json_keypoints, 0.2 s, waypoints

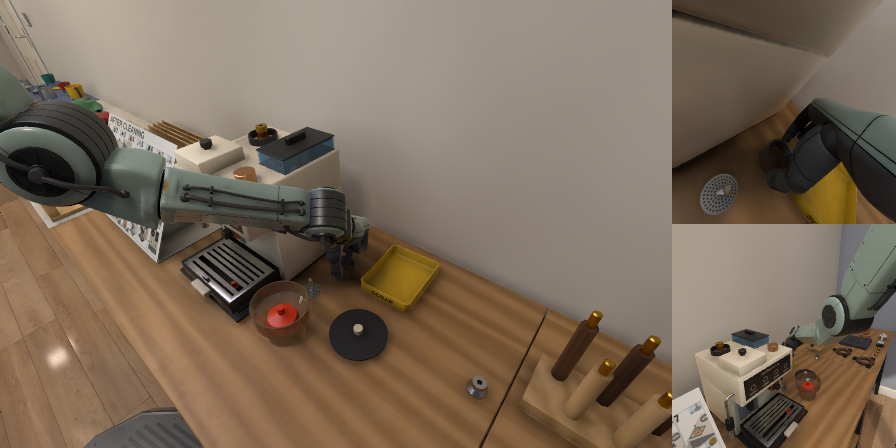R 570 -343 773, 3 0 -100, 98 17 3, 37, tips 19 16 149, 19 91 150, 8 54 77, -13 52 68. Camera 82 -630 1309, 68 42 -60, 49 -87 -6
{"arm": {"points": [566.4, -343.5, 893.2, 541.7, -348.0, 772.5, 597.7, -338.3, 774.0], "thumb": [19.4, 16.1, 148.6], "index": [19.4, 90.6, 149.9], "middle": [8.4, 53.6, 76.7], "ring": [-13.4, 51.8, 68.4]}}

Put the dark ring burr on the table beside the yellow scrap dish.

{"arm": {"points": [566.4, -343.6, 911.1, 541.2, -348.2, 790.3, 598.3, -338.3, 791.9], "thumb": [19.4, 15.5, 148.6], "index": [19.4, 91.1, 149.9], "middle": [8.4, 53.6, 76.6], "ring": [-13.4, 51.5, 69.4]}}
